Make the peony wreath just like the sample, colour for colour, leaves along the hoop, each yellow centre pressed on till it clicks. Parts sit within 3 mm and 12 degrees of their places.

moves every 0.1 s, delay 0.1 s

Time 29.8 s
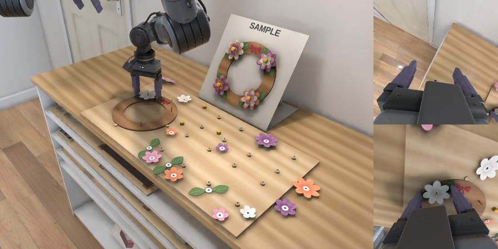C534 R468643510500600500593500464074e502560438 L400598611522589540587500451094e373562508

R503481489
R505481478
R509487466499501500500
R512493458499502500500e509495462
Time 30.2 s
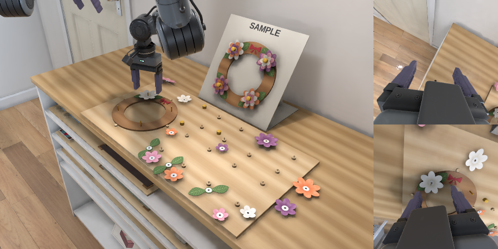C534 R470636501500600500593500464066e499561427 L400598611522589539587500451094e373562508

R513498454e521490461
R514500454500501499500
R512500454500502500500
R512500454
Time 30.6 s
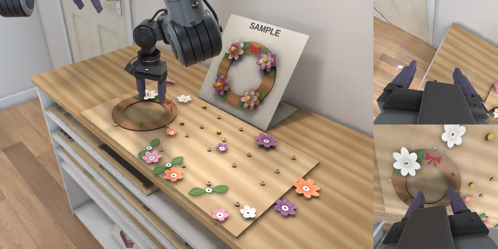C534 R476635480500600500592500461062e510555410 L400598611522589539587500451094e373562508

R512501454500501500500
R513500454500502500500
R513500454
R512500455500501500500
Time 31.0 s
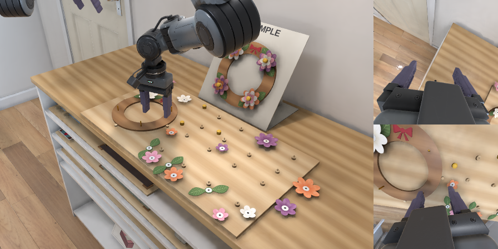C534 R481635460500600500591500459062e524541395 L400598611522589539587500451094e373562508

R512500455500501500500
R512500454500502500500
R513500454
R513500454500501500500
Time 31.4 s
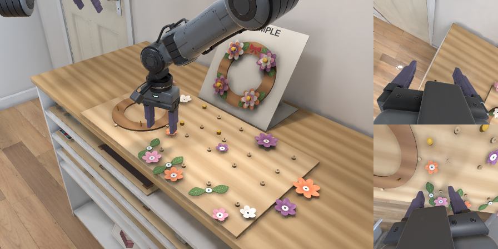C534 R487635439500600500591500457062e534525387 L400598611522589539587500451094e373562508

R513500455
R512501456501502500500
R511503458
R510504462500501500500
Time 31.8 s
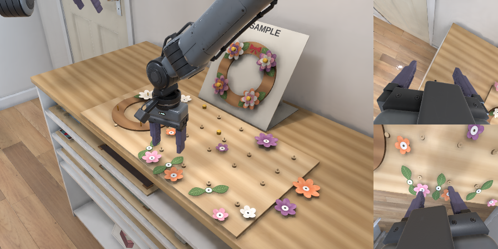C534 R492636419500600500590500455062e539513382 L400598611522589539587500451094e373562508

R508507472500501500500
R505509482500501500500
R502508491500501500500
R501506498
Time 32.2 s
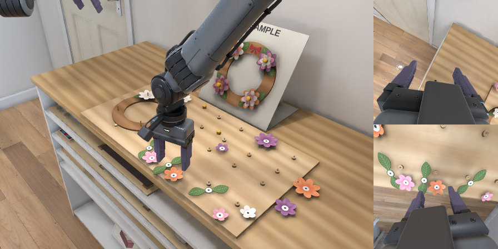C534 R494639410500600500589500454062e539511381 L400598611522589539587500451094e373562508

R501504500
hold
hold
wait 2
R499507499
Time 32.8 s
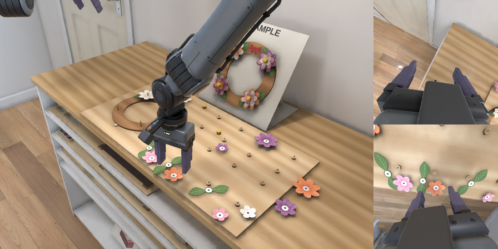C534 R495640410500600500589500454062e539512381 L400598611522589540587500451094e373562508

R500513499
R500514499
R500511500e497509503
R500508500
